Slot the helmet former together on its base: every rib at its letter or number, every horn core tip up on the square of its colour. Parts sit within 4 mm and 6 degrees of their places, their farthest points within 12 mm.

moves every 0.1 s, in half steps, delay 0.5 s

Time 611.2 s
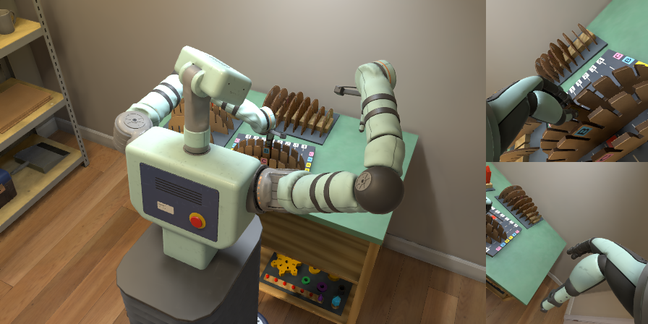C542 R580679493500600500546500589081t513490603i518589604m503590605e561654402 L522766575498600502474502404003t513467604i518452604m504451605e449698572

L498466498t500502500i500499501
L492452504t500502500i500499501
L481450515500502500500i500499501
L466458532
L447474553502504500500
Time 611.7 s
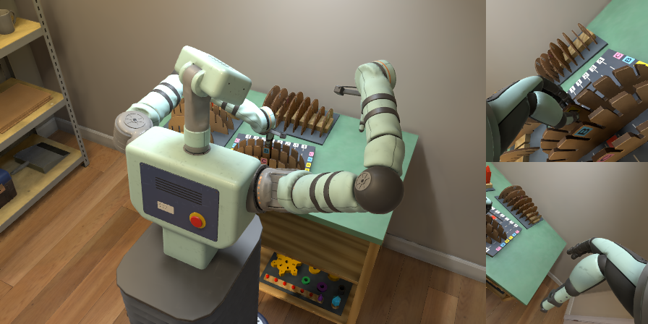C542 R580679493500600500546500589081t513490603i518589604m503590605e561654401 L522766575498600502474501404011t513472604i518449604m503448605e449697572

L432486566502504498500
L426494572502504498500
L425498574504506498500
L425498574504506498500
L425500574502504498500
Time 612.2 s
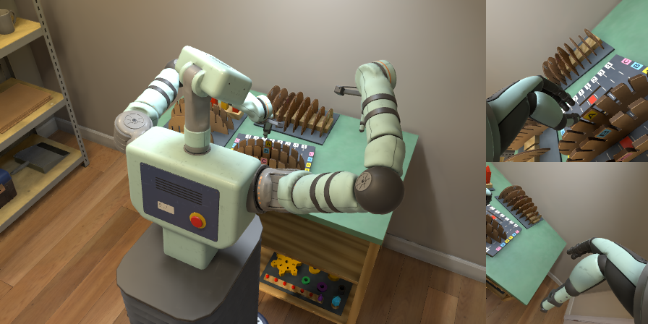C542 R580679493500600500546500589081t513490603i518589604m503590605e561654401 L519756578498600502473502404014t513474604i518447606m503447605e443691574

L425500574502504498500
L425500574502504498500
L426500572504506498500
L426500572e443494487
L425500574502504498500
